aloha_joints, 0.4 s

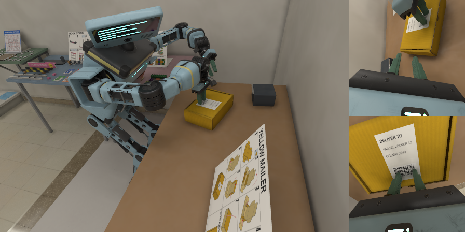R joints 128 11 -90 85 94 -91 89, 527 1 85, 1 0 -100, -25 -97 0, 31. L joints 132 67 -96 121 92 -33 -65, 548 180 162, 50 -66 -56, -62 17 -76, 30. Torso joints 305. Base. Camera 799 -885 720, -36 70 -62, 92 37 -12
[2.304, 1.171, -1.683, 2.109, 1.610, -0.580, -1.141, 0.27, 2.228, 0.192, -1.563, 1.481, 1.634, -1.594, 1.547, 0.28, 0.305, 0.000, 0.000, 0.000]

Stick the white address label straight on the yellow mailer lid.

[2.305, 1.171, -1.682, 2.112, 1.609, -0.581, -1.138, 0.27, 2.241, 0.194, -1.548, 1.480, 1.646, -1.614, 1.545, 0.28, 0.305, 0.000, 0.000, 0.000]
